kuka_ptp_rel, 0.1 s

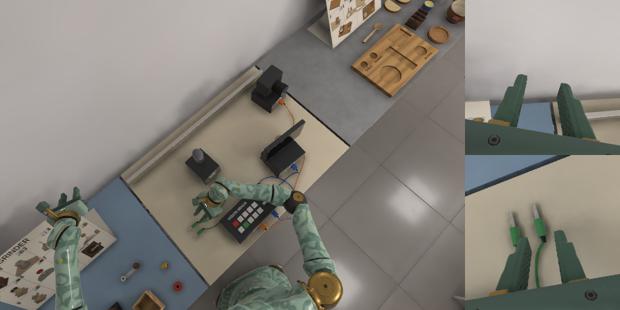R joints 84 21 -75 82 -99 78 -68, 533 35 900, -14 66 -74, 99 16 -4, 28. L joints 132 43 -111 63 102 -54 -141, 765 379 1178, 84 0 -55, 1 -100 0, 36. Torso joints 244. Base. Camera 305 -64 2129, 31 -12 -94, -46 -89 -4

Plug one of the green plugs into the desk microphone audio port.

R: PTP_REL {A1 -0.49, A2 -0.09, A3 0.13, A4 -1.31, A5 1.35, A6 0.73, A7 -3.89}
L: PTP_REL {A1 -0.02, A2 0.01, A3 0.01, A4 -0.03, A5 0.02, A6 0.02, A7 -0.05}
